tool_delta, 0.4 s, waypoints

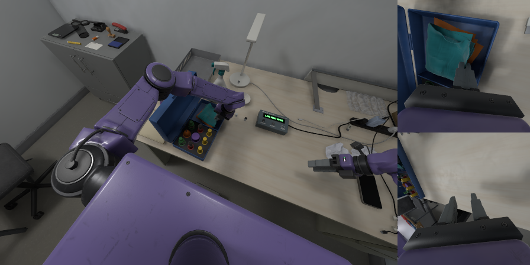R 501 576 141, -50 85 18, 80 53 -28, 34. L 109 649 445, -25 95 21, 84 32 -43, 3. Base. Head 25 62. Camera 696, 0 88 47, 100 0 0

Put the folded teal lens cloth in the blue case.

R500500500 L499502507496500500497
